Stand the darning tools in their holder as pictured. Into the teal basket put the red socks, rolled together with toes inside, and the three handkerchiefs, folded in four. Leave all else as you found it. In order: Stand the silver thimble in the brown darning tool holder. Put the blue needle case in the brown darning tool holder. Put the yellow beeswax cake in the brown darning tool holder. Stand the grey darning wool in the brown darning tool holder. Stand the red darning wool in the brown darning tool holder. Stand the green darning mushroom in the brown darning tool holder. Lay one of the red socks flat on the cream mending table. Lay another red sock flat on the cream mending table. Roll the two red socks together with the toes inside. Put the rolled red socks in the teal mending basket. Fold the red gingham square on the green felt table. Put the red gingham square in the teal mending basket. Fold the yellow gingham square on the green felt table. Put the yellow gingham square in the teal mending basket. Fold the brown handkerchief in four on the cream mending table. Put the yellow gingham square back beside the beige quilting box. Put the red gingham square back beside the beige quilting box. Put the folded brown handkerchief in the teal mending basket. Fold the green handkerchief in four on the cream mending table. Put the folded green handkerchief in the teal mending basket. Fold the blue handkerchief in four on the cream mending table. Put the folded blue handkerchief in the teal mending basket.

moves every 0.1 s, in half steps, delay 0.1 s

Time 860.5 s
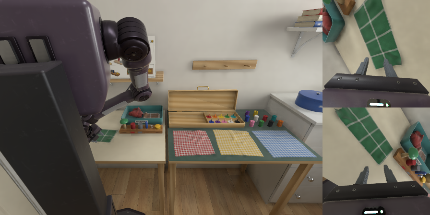C528 R401647431505580560565452559049e476565422 L362647462526587541444549433049e312544378

R484494489493524516500 L535492507489528513500
R484494489495524515500 L534492506490528515500
R483494491495524515500 L534494503490528515500
R484496493493522516500 L533494501490528515500
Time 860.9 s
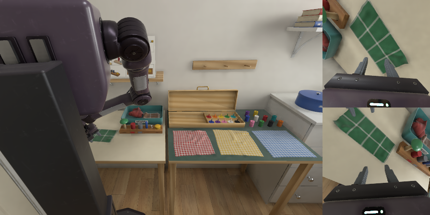C528 R397646429507583555580462547049e476569417 L369646464524593529426537444049e317542388

R484494496493522516500 L532494500489528513500
R484496496493522516500 L531496498489528513500
R485496497493522516500 L531498498492528514500
R487498498494522513500 L530498496492528514500
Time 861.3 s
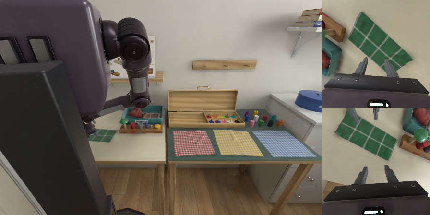C528 R393645429506587549590475534049e475571414 L375646464519597517412525459049e325541398

R489498502494522513500 L528498493489526513500
R489498502494520513500 L526496494491524512500
R490498503495520515500 L525498492491524512500
R490498503495520512500 L524496493493524511500
